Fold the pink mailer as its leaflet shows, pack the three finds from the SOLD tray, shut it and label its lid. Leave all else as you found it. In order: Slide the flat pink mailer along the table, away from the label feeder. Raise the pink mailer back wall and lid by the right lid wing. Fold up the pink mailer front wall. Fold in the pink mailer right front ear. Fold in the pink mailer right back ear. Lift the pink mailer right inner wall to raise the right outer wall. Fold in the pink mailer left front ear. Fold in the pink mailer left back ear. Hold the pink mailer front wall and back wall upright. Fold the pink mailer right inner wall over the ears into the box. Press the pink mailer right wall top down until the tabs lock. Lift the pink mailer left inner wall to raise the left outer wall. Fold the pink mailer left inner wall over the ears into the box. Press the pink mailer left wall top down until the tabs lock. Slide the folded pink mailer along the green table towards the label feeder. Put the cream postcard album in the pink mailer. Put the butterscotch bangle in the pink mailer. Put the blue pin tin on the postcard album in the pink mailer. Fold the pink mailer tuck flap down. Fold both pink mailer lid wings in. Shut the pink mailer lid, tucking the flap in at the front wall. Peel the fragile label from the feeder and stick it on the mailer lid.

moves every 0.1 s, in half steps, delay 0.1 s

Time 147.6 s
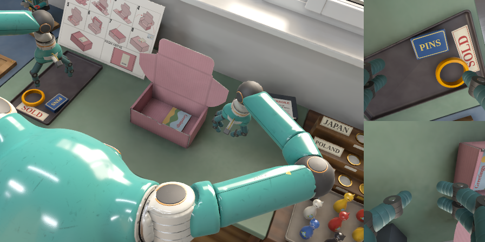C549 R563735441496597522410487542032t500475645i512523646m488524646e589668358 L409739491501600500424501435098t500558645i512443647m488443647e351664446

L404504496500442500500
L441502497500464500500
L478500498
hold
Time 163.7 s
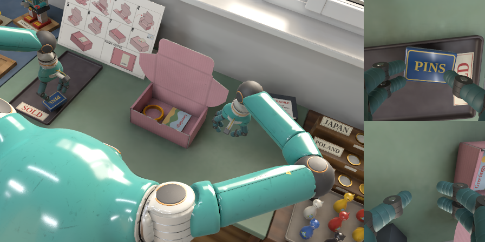C549 R563735441496597522410487542032t500475645i512523646m488524646e589668358 L412754485500600500443500418042t500530644i512471645m488471645e352670448

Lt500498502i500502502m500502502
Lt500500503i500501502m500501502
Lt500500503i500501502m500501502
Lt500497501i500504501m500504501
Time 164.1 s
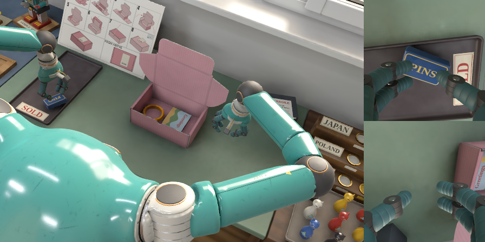C549 R563735441496597522410487542032t500475645i512523646m488524646e589668358 L412754485500600500443500418031t500525645i512477646m488477646e352670448

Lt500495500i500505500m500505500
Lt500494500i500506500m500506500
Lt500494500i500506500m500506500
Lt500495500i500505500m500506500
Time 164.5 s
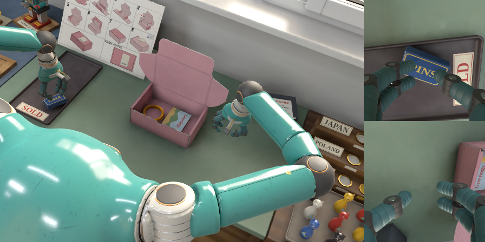C549 R563735441496597522410487542032t500475645i512523646m488524646e589668358 L412754485500600500443500418021t500520646i512482647m488482647e352670448

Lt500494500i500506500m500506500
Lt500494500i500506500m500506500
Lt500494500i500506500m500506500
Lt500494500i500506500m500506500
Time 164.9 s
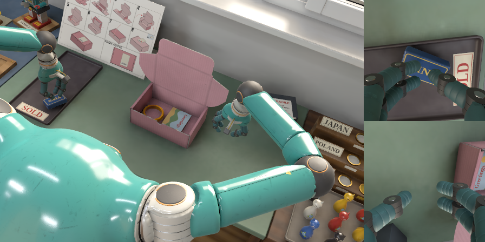C549 R563735441496597522410487542032t500475645i512523646m488524646e589668358 L412754485500600500443500418007t500513646i512488647m488489647e352670448

L499500502497504498500t500506500i500494500m500494500
L494500508492514491500t500516500i500484500m500484500
L490500513488524486500t500524500i500481500m500478500
L487500513487530484500t500526500i500474500m500475500
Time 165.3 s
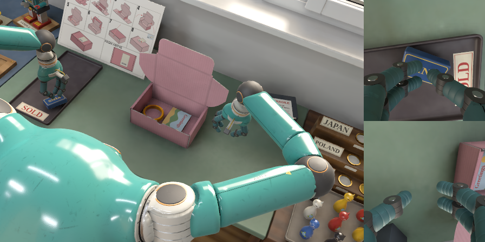C549 R563735441496597522410487542032t500475645i512523646m488524646e589668358 L412754486504600496437499422019t500519646i512483647m488483647e352670448

L489500511486530486500t500528500i500473500m500473500e502498501
L490500513486528486500i500476499m500477499
L491500511487526487500t500512499i500485499
L493502505493516492500
